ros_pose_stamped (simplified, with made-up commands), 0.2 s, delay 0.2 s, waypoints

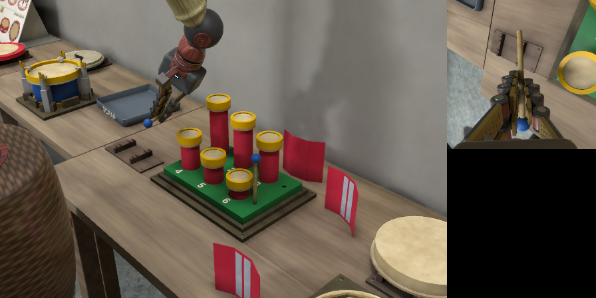R 507 155 183, -17 50 -85, 43 -74 -53, 7. Base. Camera 12 -890 732, 47 73 -50, 83 -55 -2
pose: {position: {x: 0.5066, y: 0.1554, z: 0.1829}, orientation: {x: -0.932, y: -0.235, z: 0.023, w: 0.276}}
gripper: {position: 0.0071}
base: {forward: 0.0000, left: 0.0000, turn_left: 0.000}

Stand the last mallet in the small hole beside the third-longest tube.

pose: {position: {x: 0.5120, y: 0.1342, z: 0.1932}, orientation: {x: -0.943, y: -0.148, z: 0.044, w: 0.296}}
gripper: {position: 0.0003}
base: {forward: 0.0003, left: 0.0001, turn_left: 0.000}
